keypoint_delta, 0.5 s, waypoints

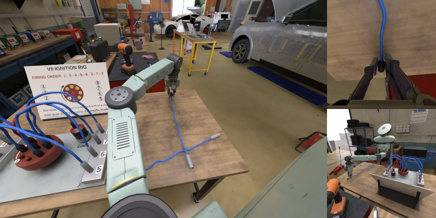R 56 442 658, 0 98 20, -100 0 -2, 18. Base. Head -29 41. Camera 1349, 0 66 75, 100 0 0

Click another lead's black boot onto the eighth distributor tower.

R462396445517500438556503423 B500500500 E500500
